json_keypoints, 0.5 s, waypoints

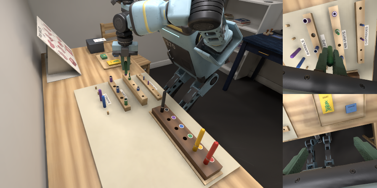R 340 -207 245, 0 0 -100, 0 -100 0, 110. L 501 111 151, 1 0 -100, -90 43 -1, 13. Base. Camera 759 741 534, -38 -68 -63, -88 47 2
{"right": {"points": [339.9, -207.4, 364.7, 339.9, -142.4, 244.6, 339.9, -272.4, 244.7]}, "left": {"points": [500.0, 111.5, 270.6, 486.3, 118.5, 150.4, 516.4, 104.0, 150.8]}, "base": [0.0, 0.0, 0.000]}

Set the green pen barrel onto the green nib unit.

{"right": {"points": [339.5, -207.0, 364.9, 339.6, -142.0, 244.9, 339.5, -272.0, 244.9]}, "left": {"points": [471.9, 85.6, 260.1, 461.6, 85.4, 140.1, 481.9, 84.4, 140.1]}, "base": [-0.4, 0.3, 0.000]}
